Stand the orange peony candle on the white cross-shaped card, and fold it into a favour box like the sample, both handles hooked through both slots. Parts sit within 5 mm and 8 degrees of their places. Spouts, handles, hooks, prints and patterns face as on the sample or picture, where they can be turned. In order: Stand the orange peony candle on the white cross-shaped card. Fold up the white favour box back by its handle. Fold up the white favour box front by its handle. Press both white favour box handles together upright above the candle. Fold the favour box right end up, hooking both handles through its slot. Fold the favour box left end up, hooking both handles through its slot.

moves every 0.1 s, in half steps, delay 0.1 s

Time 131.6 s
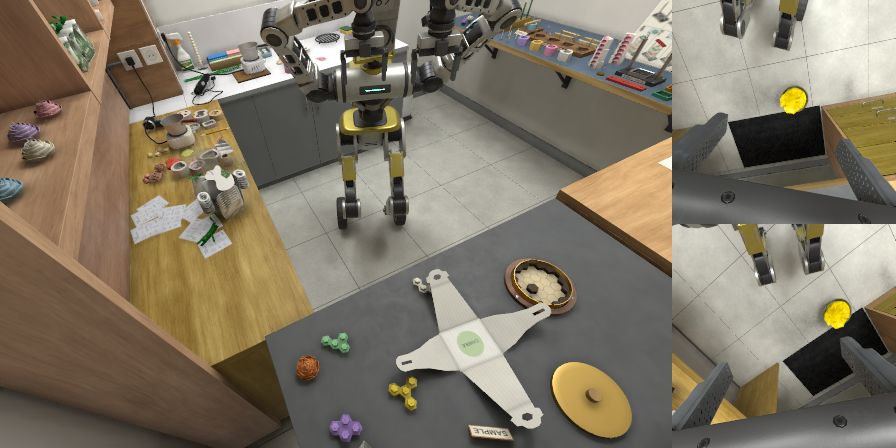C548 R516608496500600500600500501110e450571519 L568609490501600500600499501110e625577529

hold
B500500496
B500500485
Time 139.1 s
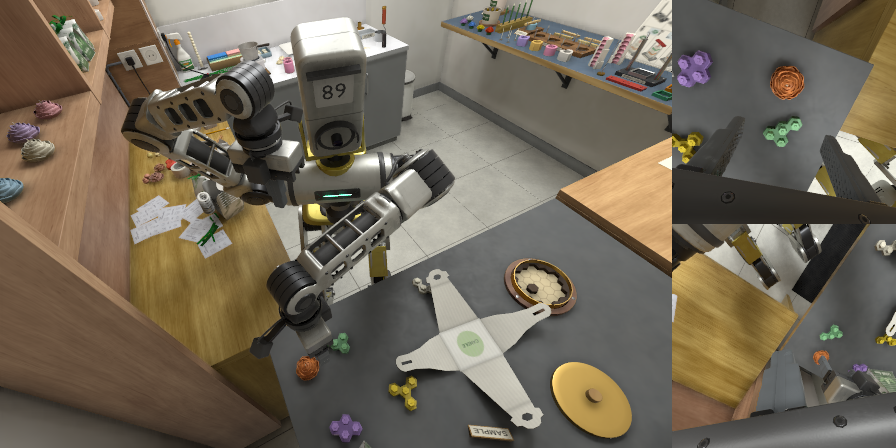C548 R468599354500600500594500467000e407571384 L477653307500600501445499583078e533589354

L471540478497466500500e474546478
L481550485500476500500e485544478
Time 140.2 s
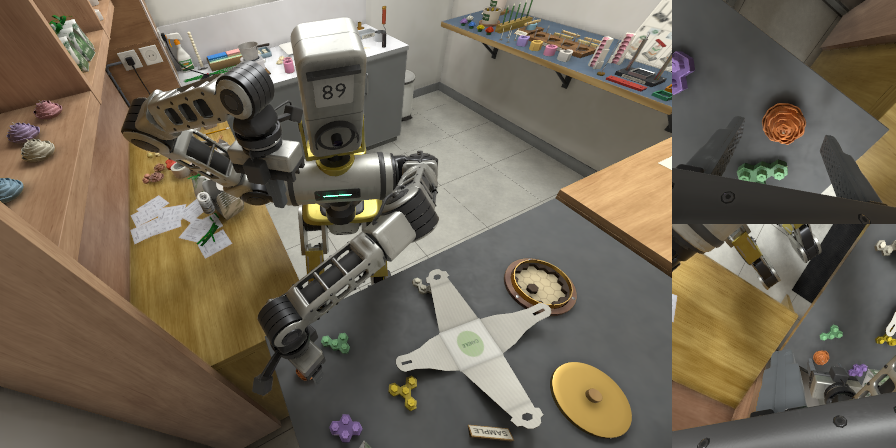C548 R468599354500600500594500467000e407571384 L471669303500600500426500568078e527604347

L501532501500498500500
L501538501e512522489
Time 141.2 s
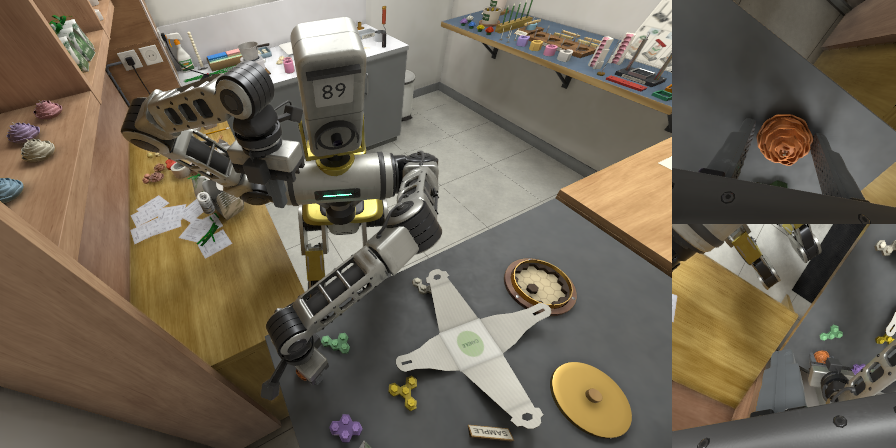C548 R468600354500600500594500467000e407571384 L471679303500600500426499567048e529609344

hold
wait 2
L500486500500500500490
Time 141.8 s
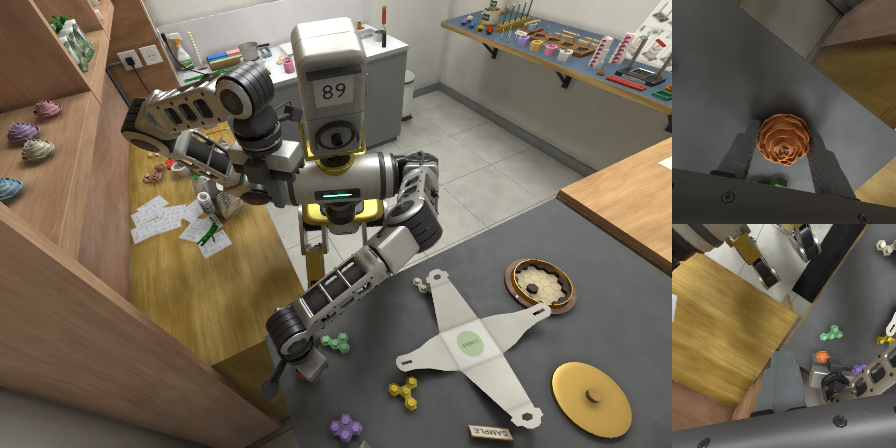C548 R468600354500600500594500467000e407571384 L471677303500600501426499567047e529609344

L508428500499494499500
L518438502500486500500
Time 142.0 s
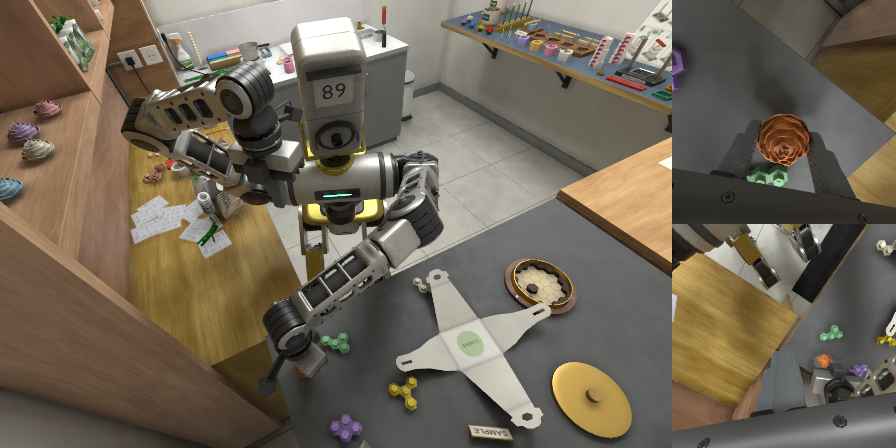C548 R468600354500600500594500467000e407571384 L471670303500600500425499566047e529606345

L530460505500476500500
L545482507500464500500
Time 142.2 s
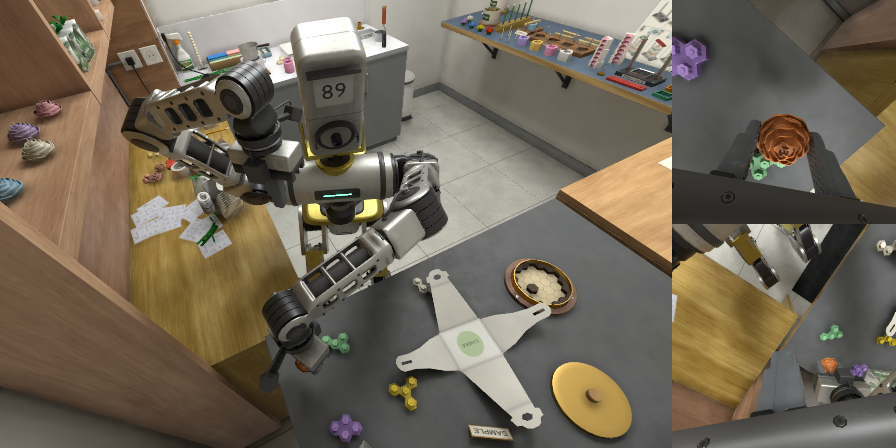C548 R468599354500600500594500467000e407571384 L474664303500600500421500561047e531603346

L556494507500454500500
L569500509501444501500
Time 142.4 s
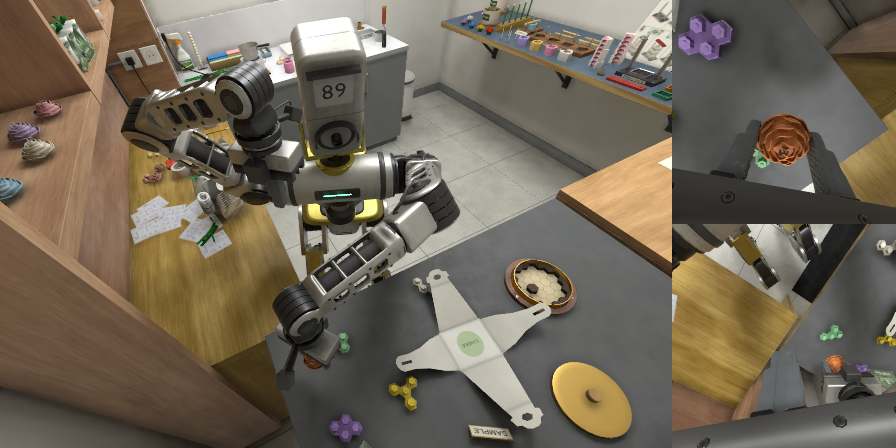C548 R468600354500600500594500467000e407571384 L479662304500600500412500548047e536599347

R501500499 L575500509501438501500e560466517
R506504497501504499500 L578500509501436499500
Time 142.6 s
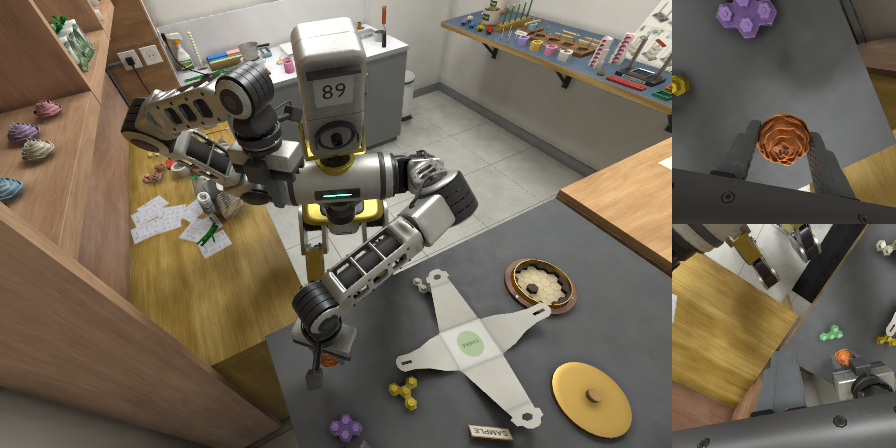C548 R468600354500600500594500467000e407571384 L487662305499600500404499528047e543596348

R510510493503508497500 L579500510501436499500
R520522486504514493500 L579500510500436500500
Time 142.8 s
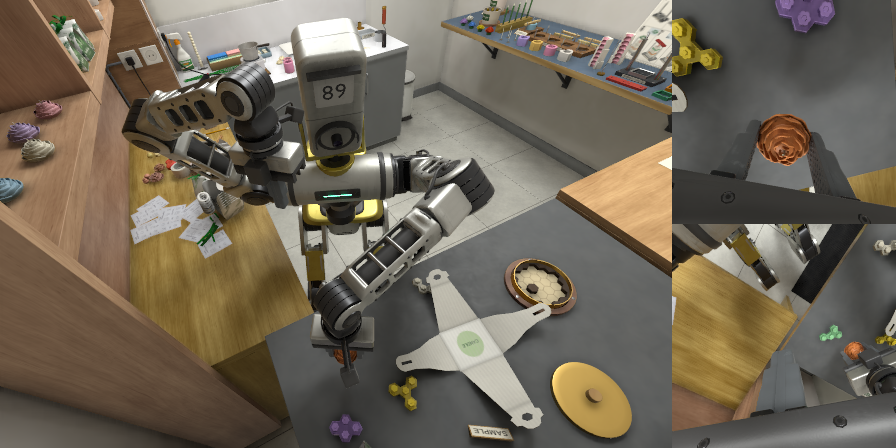C548 R468600354501600501594499465000e407571384 L495662306500600500400500504047e549592350

R532532478507522487500 L579500510500436500500e563486520
R542542468510530482500 L578500509501436499500e569500514
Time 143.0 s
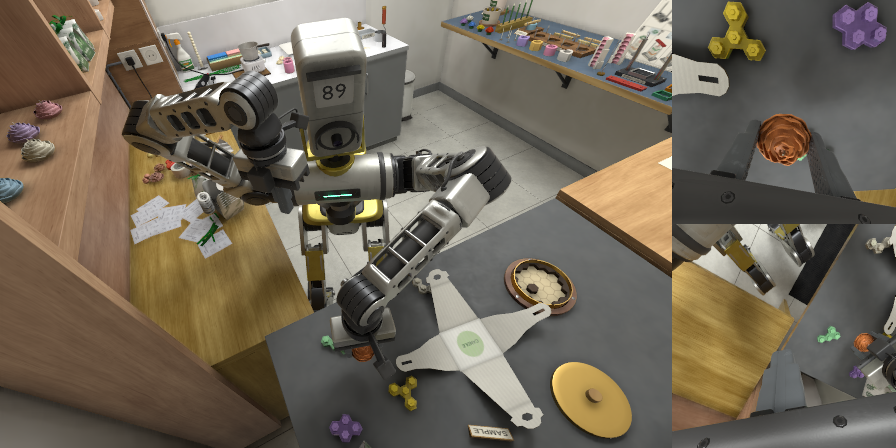C548 R471603352504600503591497460000e408571383 L504662307499600499402499480047e555589353

R550550463512536478500 L578502509501436499500e575512512
R558556459513540476500 L579500510501436499500e576514516
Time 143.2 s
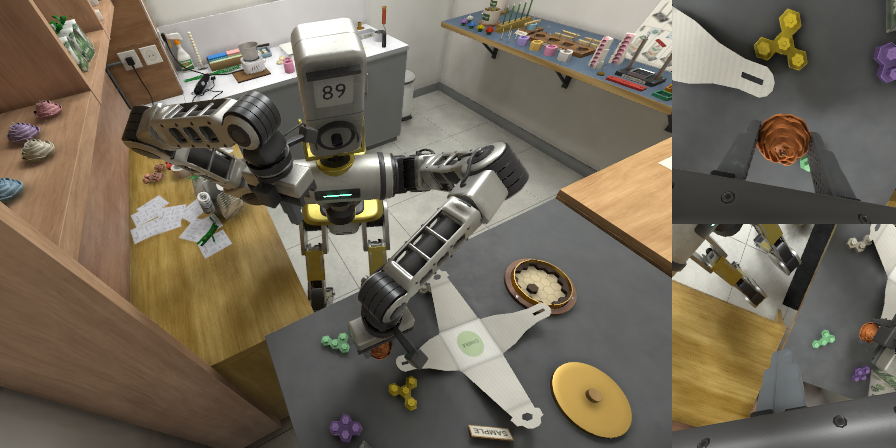C548 R476608348512599506585492448000e408572380 L513663308499600500410499457047e563589355

R560560456512542475500 L579500510500436500500e575516520
R563560453512544475500 L579500510500436500500e572520523
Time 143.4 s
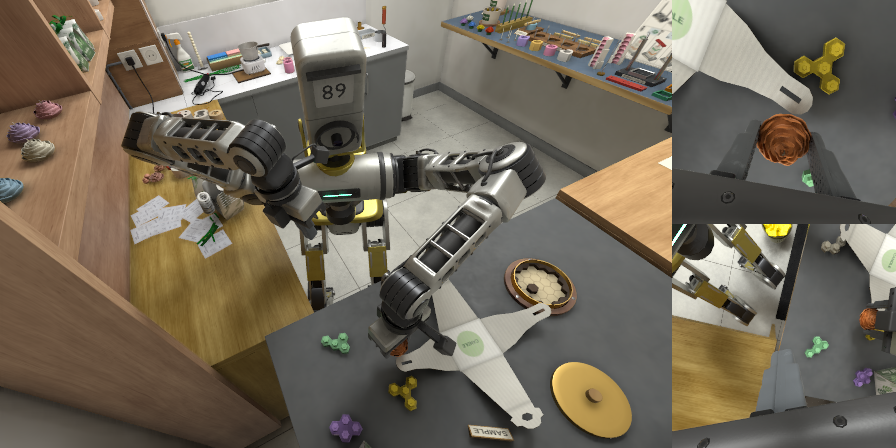C548 R482614344522597508575488435000e409573377 L521663309500600500423500436047e572591356

R563560453513544473500 L576500510503436500500e566522526
R562558452513544473500 L578502509503436500500e563524525
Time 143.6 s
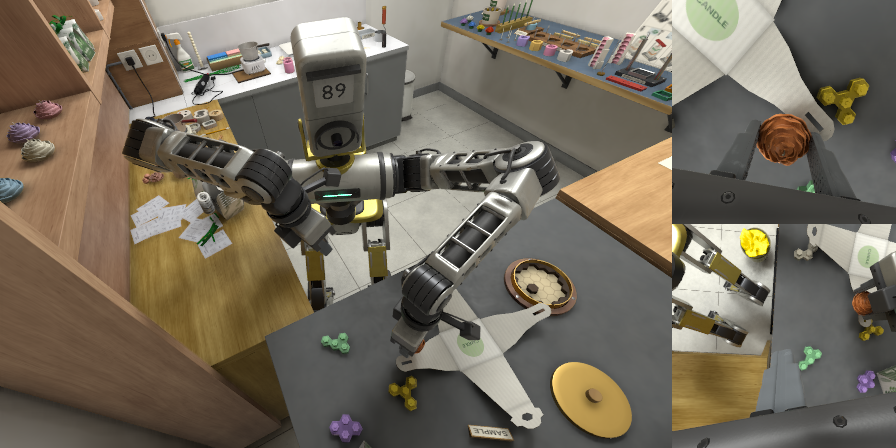C548 R489621339533594508562485423000e410575373 L530663310499600500441499420047e580593359

R559558452513544473500 L578500509501436499500e560522531
R562558452513544473500 L578500512500436500500e559526532
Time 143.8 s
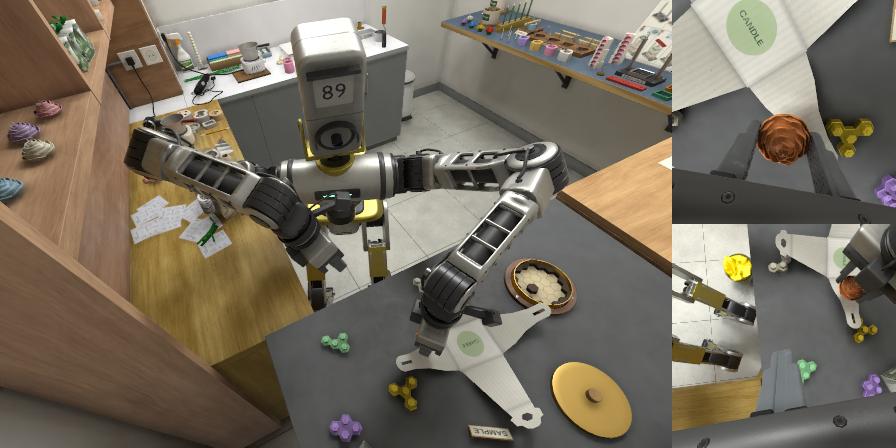C548 R496627333543590507547484413000e411577370 L539663311499600500462500408047e587595362

R561558450513544473500 L576500510500436500500e553524535
R561558450513544473500 L572500509501440499500e547526532
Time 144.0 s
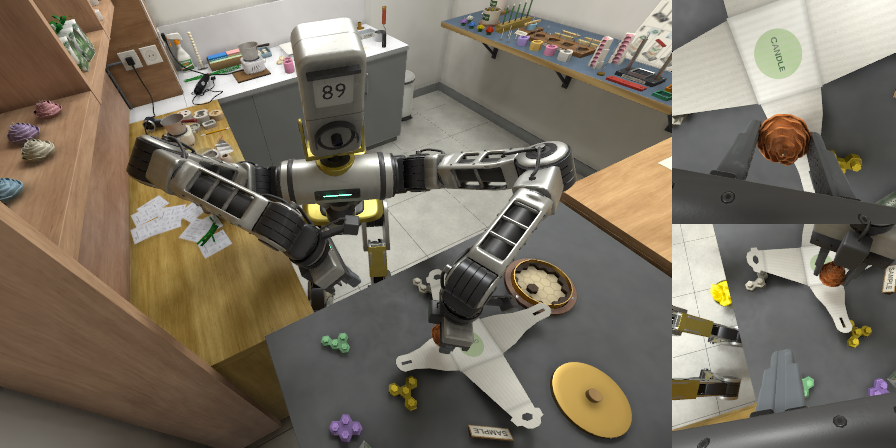C548 R503634328552585504530486406000e413579366 L547663312499600500485500401047e593598365

R561558450513542473500 L566502509501446499500e539524529
R558554450513542476500 L554508507500456500500e529518525
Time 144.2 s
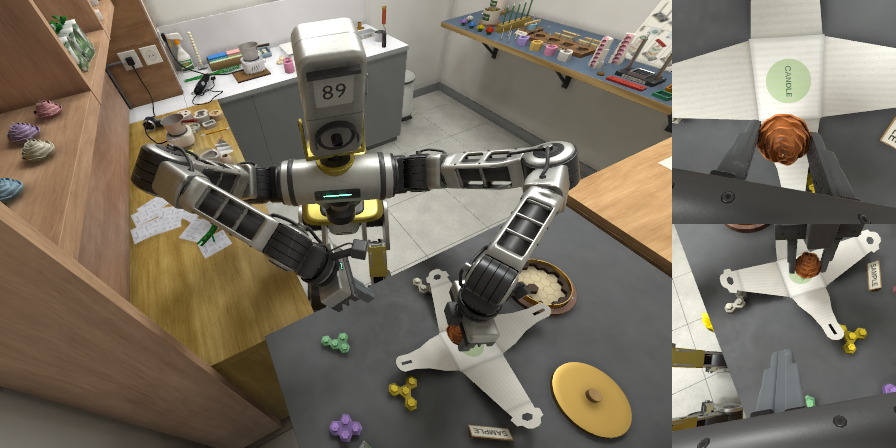C548 R509640323561579499513489402000e415581362 L555663313499600500507500400047e599601369

R552550453512540478500 L541518505500468500500
R543542461509532480500 L525532503500480500500
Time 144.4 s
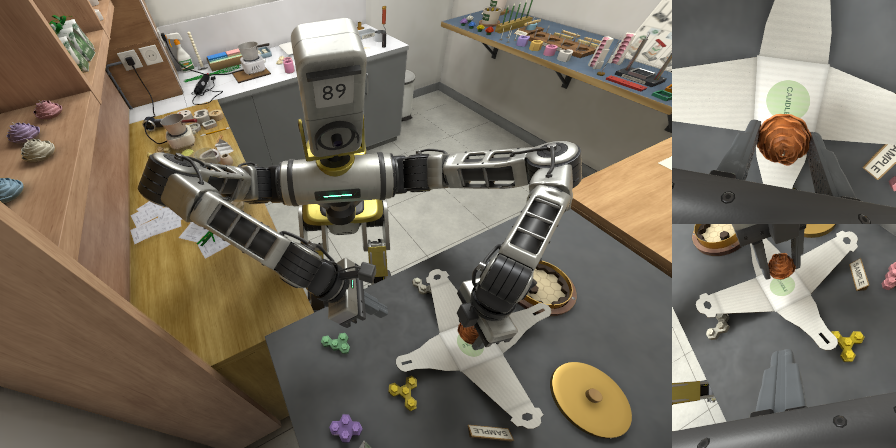C548 R515646318567574493497494400000e419584358 L560664314499600500523500403047e602603372

R535534470507526485500 L514544500501488499500e513524499
R523522478504518490500 L506544500501494499500e510530493
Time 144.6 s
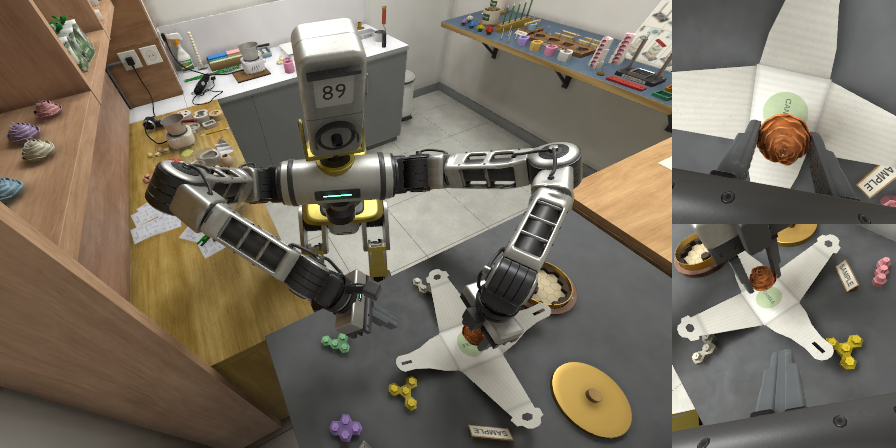C548 R519650314570571489488497401000e422586355 L562667314499600500528500404047e604605373

R513512488502510493500 L501534501500498500500
R506504494 L500518500
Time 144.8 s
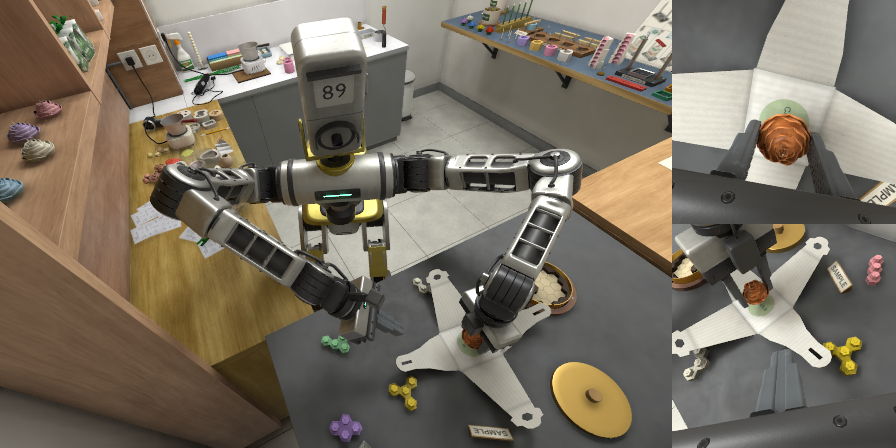C548 R522653312572568485480500402000e425587353 L563673314500600501531501405047e605608372

hold
R500500500500500500500
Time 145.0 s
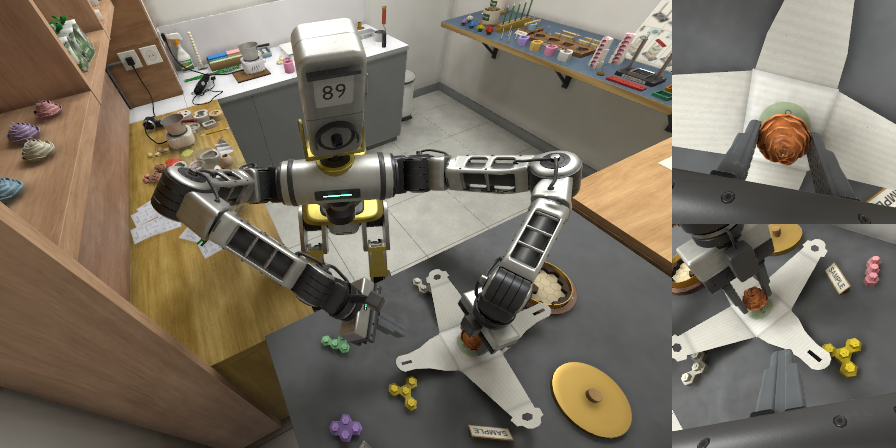C548 R522653311573567484479500402000e425588353 L563674314500600500531500405047e605609372

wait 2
L500506500
L499512501
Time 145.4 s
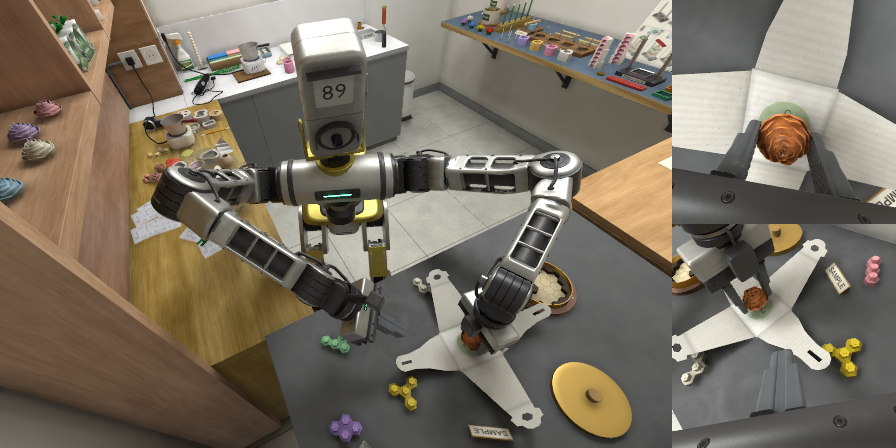C548 R522653311573567484479500402000e425588353 L563674314500600500531500405047e605609372

L499516501
L500516500
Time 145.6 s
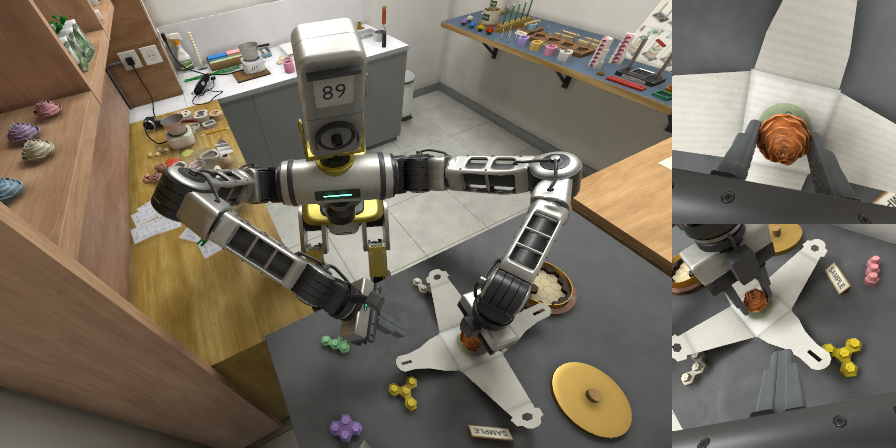C548 R522653311572567484479500402000e425588353 L563676314500600500531500405047e605610372

L500514500
L500510500500500500516
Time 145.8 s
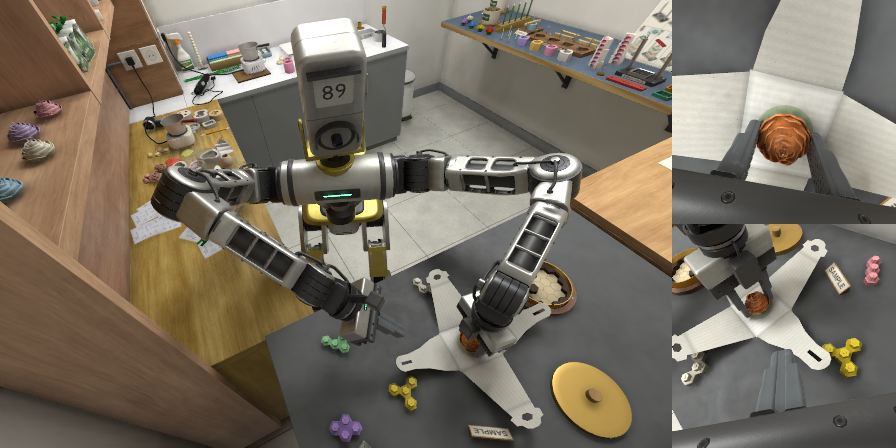C548 R522653311572567484479500402000e425588353 L563678314500600500531500405047e606610372

hold
hold
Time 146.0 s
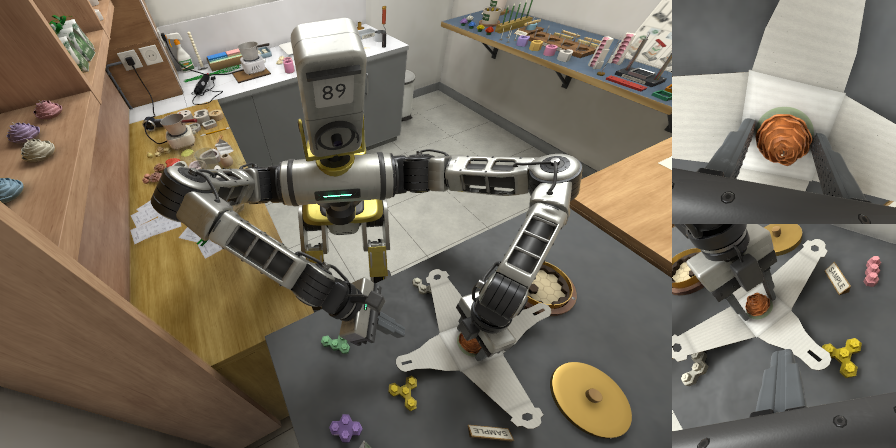C548 R522653311572567484479500402000e425588353 L563679314500600500531500405063e606611371

hold
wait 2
R508504500 L500490500
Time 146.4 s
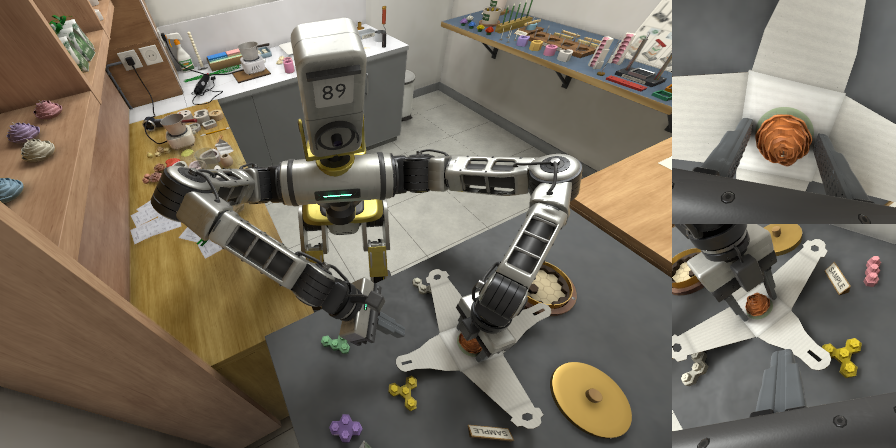C548 R522653311572567484479500402000e425588353 L563679314500600500531500405063e606611371

R521510499 L500476500
R538520497 L501452499
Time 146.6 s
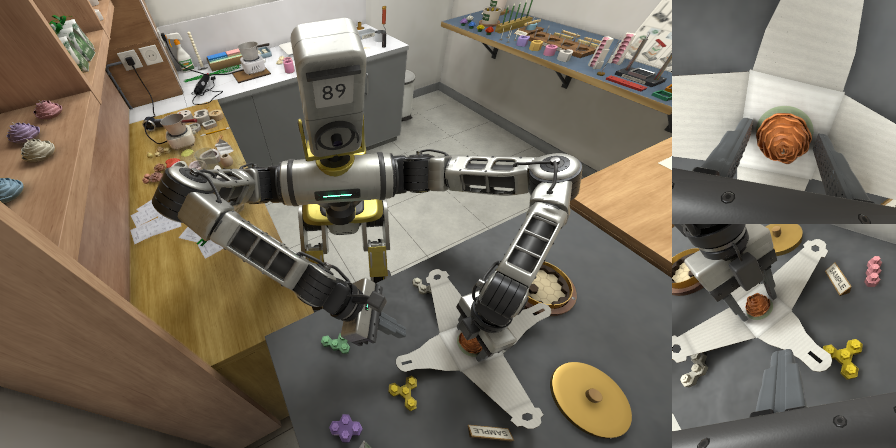C548 R524654311572567484479500402000e425588353 L563677314500600500531500405063e606611372

R554528496 L502434493
R569534494 L508436476
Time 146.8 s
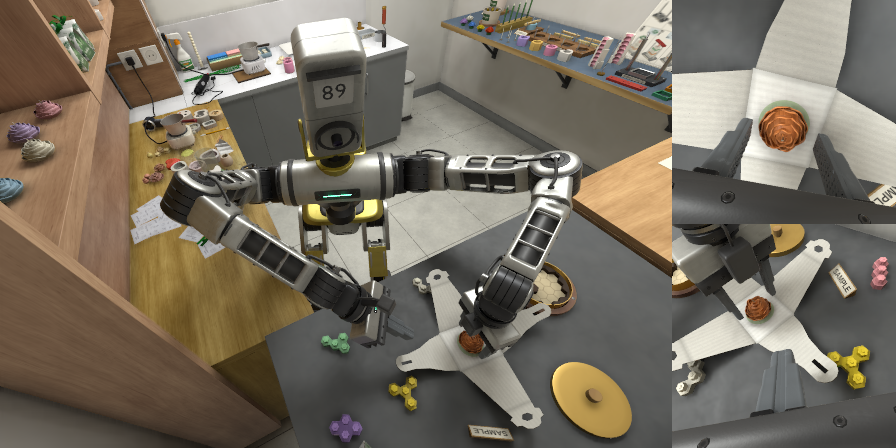C548 R528656311572567484479500402000e429589351 L563671314500600500531500405063e605609372

R578538492 L514448454500500500540
R578540492 L523468431500500500540
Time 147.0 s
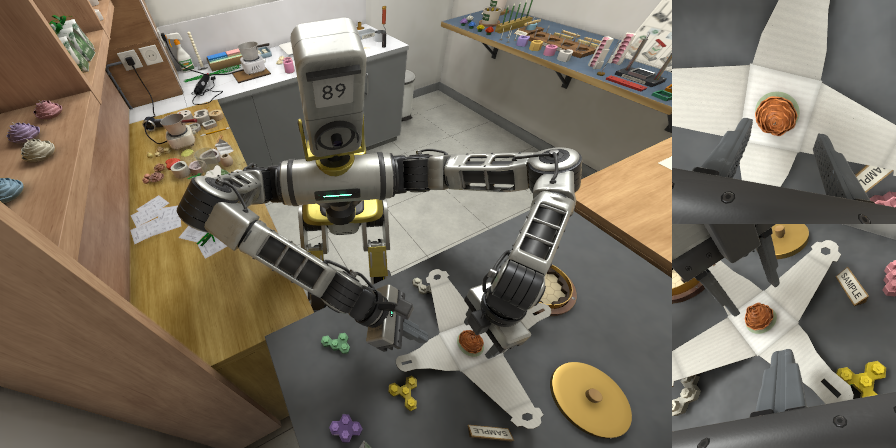C548 R536660310572567485479500402000e436592349 L564664311500600500531500405063e604607372

R571540493 L527486416500500500535
R555538497 L529494409
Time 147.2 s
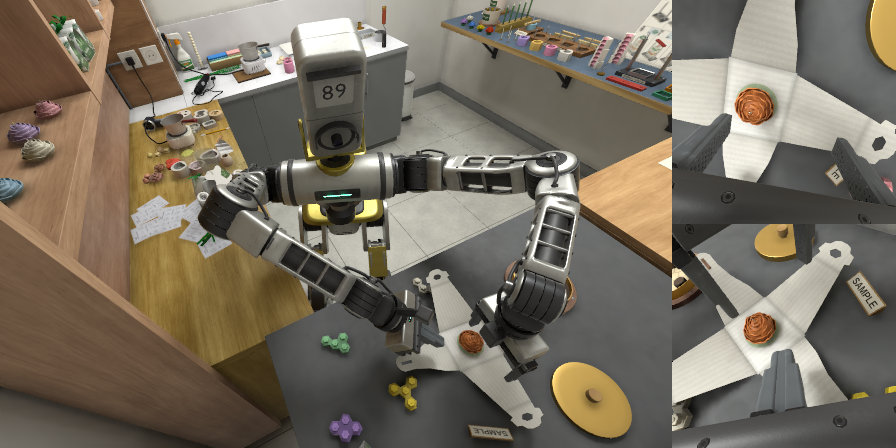C548 R543663309572567485479500402000e445595347 L566662305499600500531500405103e601606368

R538536499 L529498412499500499500
R525536503 L523508428
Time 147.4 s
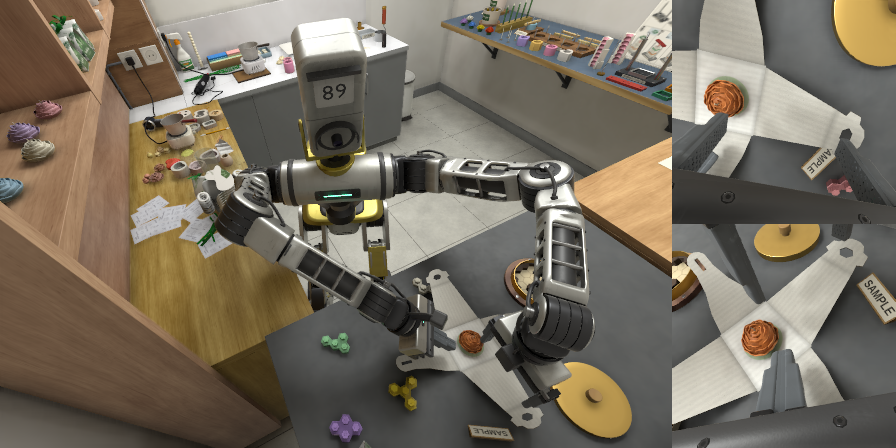C548 R550669309572567485479500402000e451599346 L570661293499600501531501405110e596607362

R518538505 L517522451
R511532503 L509538475
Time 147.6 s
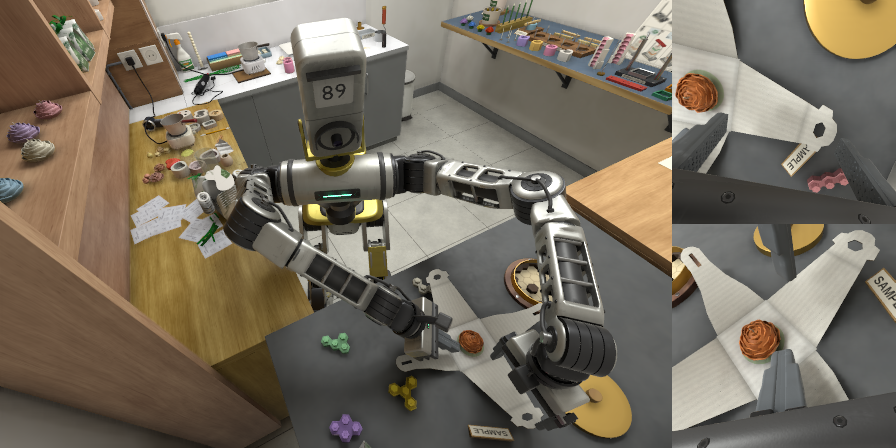C548 R553673309572567484479500402000e455602345 L572662286499600500530501405110e590608357

R506524503 L503548492
R501518501 L500542500
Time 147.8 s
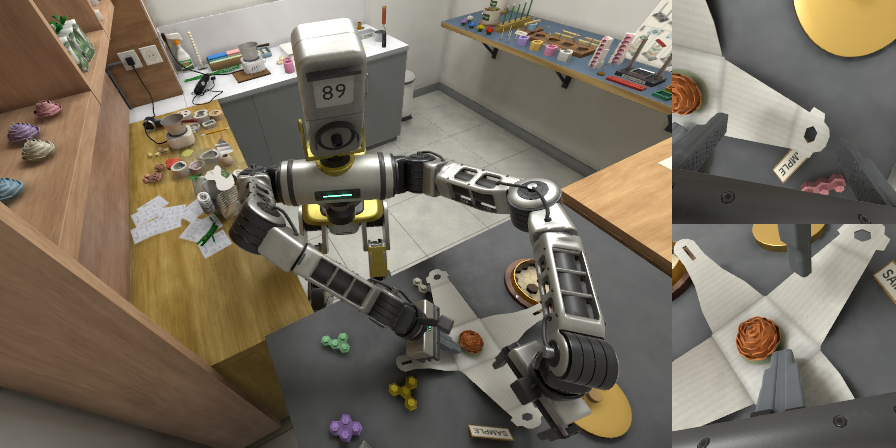C548 R554675310572567484479500402000e456604345 L573665284499600500530500405110e589611354

R500514500 L501530501e503504500
L500514500
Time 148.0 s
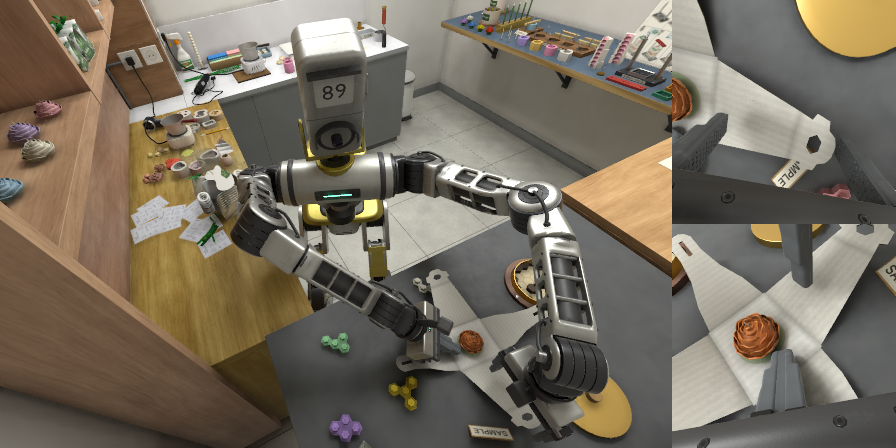C548 R554677310573567484479500402000e457606345 L573671284500600500531500405110e589613354

hold
R500510503501500501500
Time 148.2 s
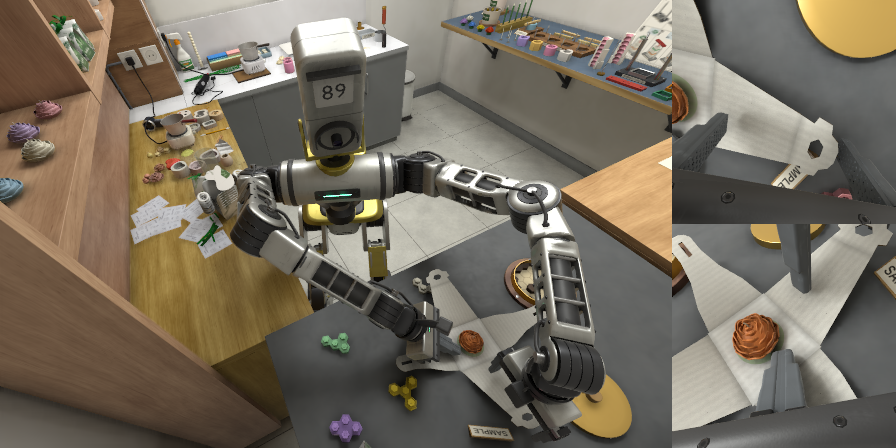C548 R554677309573566484479500402000e457606344 L573672284500600500531500405110e589612354

hold
L501500501
L498500507
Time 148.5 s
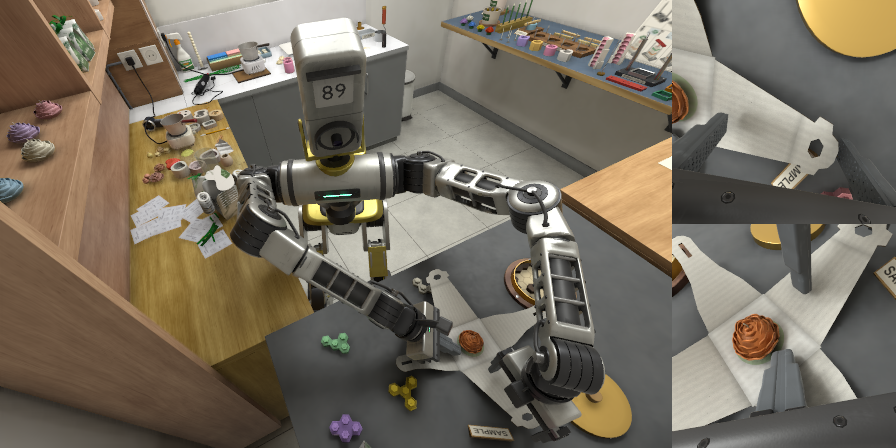C548 R554677309573566483478500402000e457606344 L573672284500600500531500405110e589612354

L497498511
L497490511
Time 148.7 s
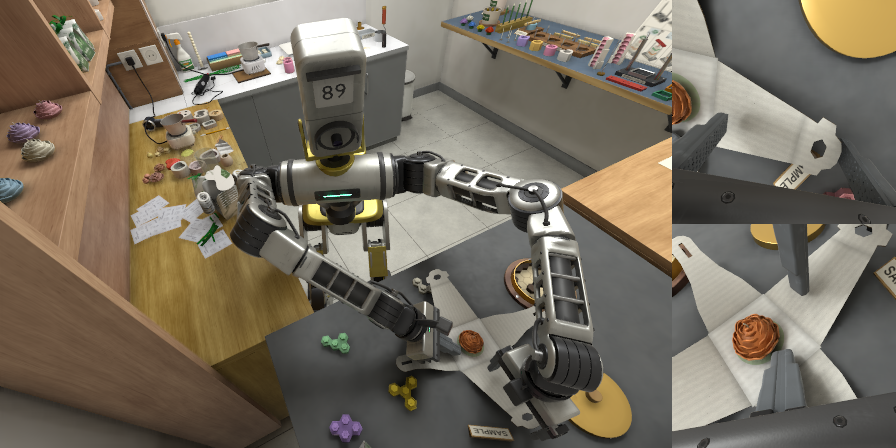C548 R554677310573566483478500402000e457606344 L572672285500600500530500405110e590612355

L497478511
L494462517
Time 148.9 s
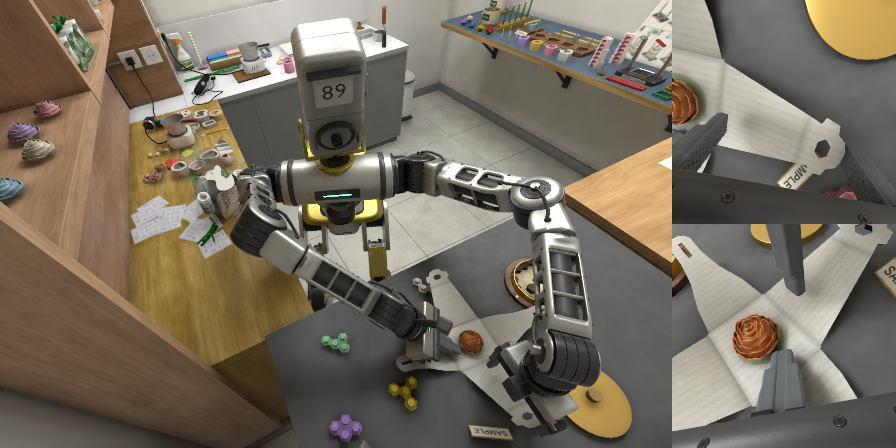C548 R554677310573566483478500402000e457606344 L572670286500600499531500405110e591611356

L492450524
L489442535
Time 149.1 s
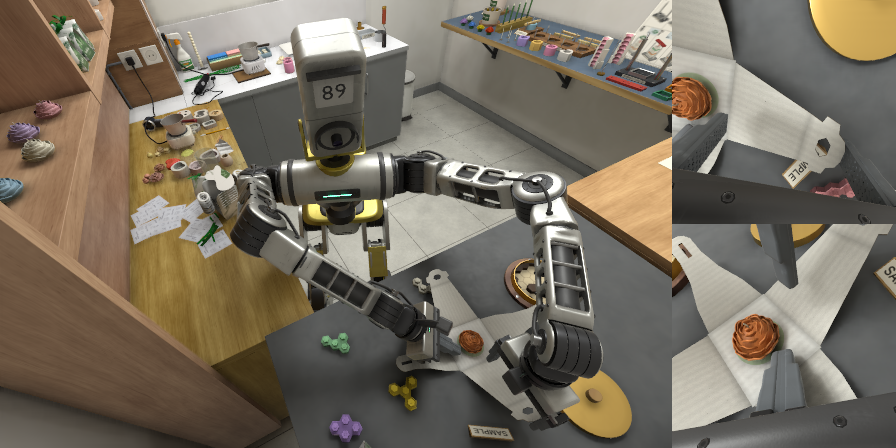C548 R554677309573566484478500402000e457606344 L571665288500600500531500405110e592610357

L485440545
L483444552
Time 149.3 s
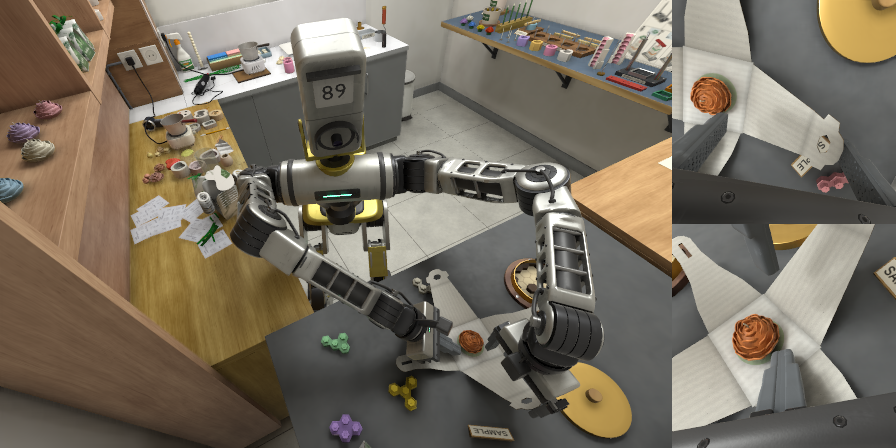C548 R554677310573566484478500402000e457606344 L570659292500600499531499405110e593607360

L480450558
L479458562
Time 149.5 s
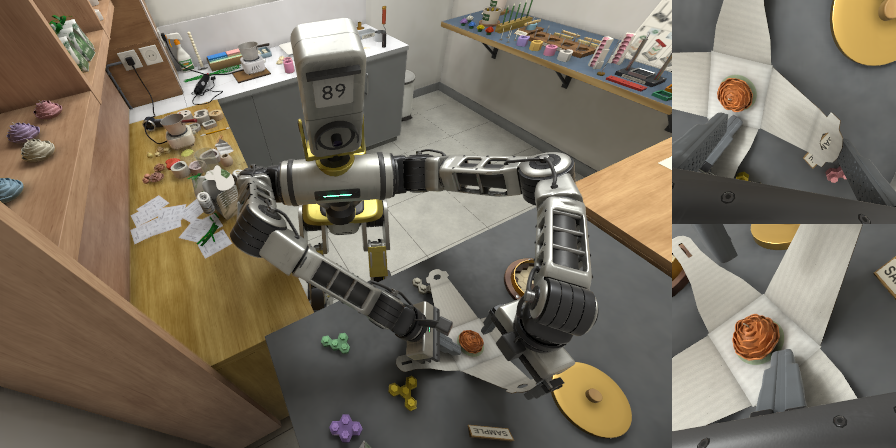C548 R554677310573566484478500402000e457606344 L568653298500600499531499405110e596604364

L477466566
L479480570
